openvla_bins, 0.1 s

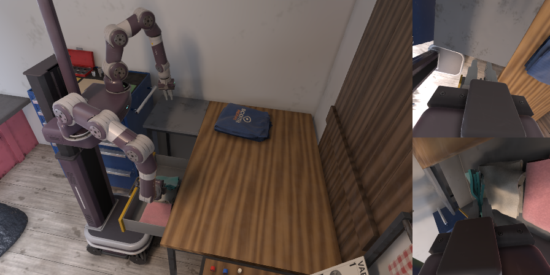R -232 257 1387, 13 1 99, -15 99 1, 10. L -231 -252 1637, 7 68 73, 100 -4 -6, 20. Base. Camera 1865, 3 -77 -64

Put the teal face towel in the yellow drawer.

127 134 127 128 128 128 15 128 128 128 128 128 128 54 128 128 128
